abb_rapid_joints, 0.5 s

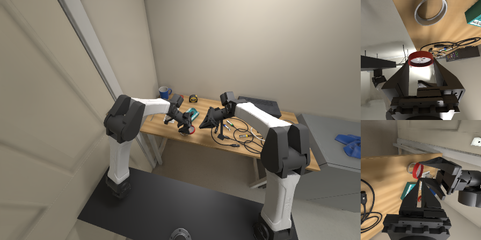R joints 23 37 76 43 50 31, 445 2 945, 4 71 -70, -4 70 71, 6. L joints 17 30 97 30 43 -64, 460 71 882, 3 -78 -62, 100 0 5, 61. Camera 28 19 1501, 61 15 -78, 24 -97 0
T_ROB_R: MoveAbsJ [23.2,36.7,75.6,42.9,50.3,31.0], vmax, fine, tool0;
T_ROB_R: g_MoveTo 6.0;
T_ROB_L: MoveAbsJ [17.4,29.6,97.4,29.7,42.6,-63.6], vmax, fine, tool0;
T_ROB_L: g_MoveTo 60.8;

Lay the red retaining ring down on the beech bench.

T_ROB_R: MoveAbsJ [19.9,31.1,82.6,44.0,49.2,27.5], vmax, fine, tool0;
T_ROB_R: g_MoveTo 75.0;
T_ROB_L: MoveAbsJ [10.7,30.9,96.3,34.4,53.9,-61.6], vmax, fine, tool0;
T_ROB_L: g_MoveTo 56.7;
